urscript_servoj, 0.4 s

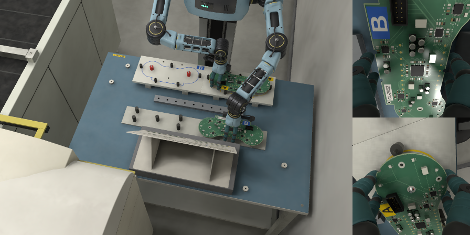R joints 75 5 -95 98 73 -83 -69, 345 83 54, 1 5 -100, -96 28 0, 95, tips 18 -55 132, 19 56 132, -19 56 132, -19 -56 132. L joints 81 20 -99 50 92 -76 -150, 606 184 39, 0 0 -100, 100 1 0, 112, tips 19 65 131, 19 -65 131, -19 -65 131, -19 65 131. Torso joints 740. Base. Camera 1442 158 1526, -49 -14 -86, -23 97 -3
servoj([1.3022, 0.0890, -1.6597, 1.7166, 1.2685, -1.4518, -1.2088]) # right
rq_move(38) # right
set_thumb([0.018, -0.055, 0.132]) # right
set_index([0.019, 0.056, 0.132]) # right
set_middle([-0.019, 0.056, 0.132]) # right
set_ring([-0.019, -0.056, 0.132]) # right
servoj([1.4220, 0.3524, -1.7290, 0.8640, 1.5989, -1.3210, -2.6148]) # left
rq_move(0) # left
set_thumb([0.019, 0.065, 0.131]) # left
set_index([0.019, -0.065, 0.131]) # left
set_middle([-0.019, -0.065, 0.131]) # left
set_ring([-0.019, 0.065, 0.131]) # left
set_torso([0.740])
set_base([0.000, 0.000, 0.0000])

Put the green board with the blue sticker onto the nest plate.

servoj([1.3024, 0.0887, -1.6589, 1.7161, 1.2695, -1.4525, -1.2095]) # right
rq_move(15) # right
set_thumb([0.018, -0.062, 0.132]) # right
set_index([0.019, 0.062, 0.133]) # right
set_middle([-0.019, 0.062, 0.133]) # right
set_ring([-0.019, -0.062, 0.133]) # right
servoj([1.4200, 0.3492, -1.7287, 0.8580, 1.5987, -1.3201, -2.6174]) # left
rq_move(16) # left
set_thumb([0.019, 0.062, 0.131]) # left
set_index([0.019, -0.061, 0.131]) # left
set_middle([-0.019, -0.056, 0.131]) # left
set_ring([-0.019, 0.060, 0.131]) # left
